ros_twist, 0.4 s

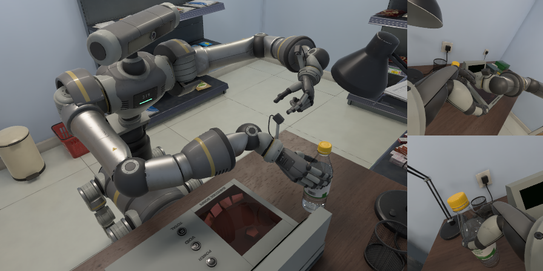R 773 190 138, 41 78 -47, 89 -46 0, 53, tips 14 9 105, 18 73 106, 3 76 105, -11 75 102, -23 72 92. L 613 235 245, -35 -82 -46, -92 39 0, 36, tips 13 -6 105, 13 -73 105, 5 -37 63, -8 -34 56, -18 -33 50. Camera 1021 -383 661, -64 51 -58, 65 76 -6

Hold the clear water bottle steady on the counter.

right_twist: {linear: {x: -0.004, y: 0.000, z: 0.018}, angular: {x: 0.01, y: 0.01, z: 0.03}}
right_gripper: {position: 0.035}
right_thumb: {thumb_x: 0.003, thumb_y: 0.019, thumb_z: -0.014}
right_index: {index_x: 0.000, index_y: -0.021, index_z: -0.009}
right_middle: {middle_x: -0.001, middle_y: -0.015, middle_z: -0.002}
right_ring: {ring_x: 0.001, ring_y: -0.006, ring_z: 0.000}
right_little: {little_x: -0.001, little_y: -0.006, little_z: 0.001}
left_twist: {linear: {x: 0.002, y: 0.006, z: -0.003}, angular: {x: 0.00, y: 0.00, z: 0.00}}
left_gripper: {position: 0.036}
left_thumb: {thumb_x: 0.000, thumb_y: 0.000, thumb_z: 0.000}
left_index: {index_x: 0.000, index_y: 0.000, index_z: 0.000}
left_middle: {middle_x: 0.000, middle_y: 0.000, middle_z: 0.000}
left_ring: {ring_x: 0.000, ring_y: 0.000, ring_z: 0.000}
left_little: {little_x: 0.000, little_y: 0.000, little_z: 0.000}
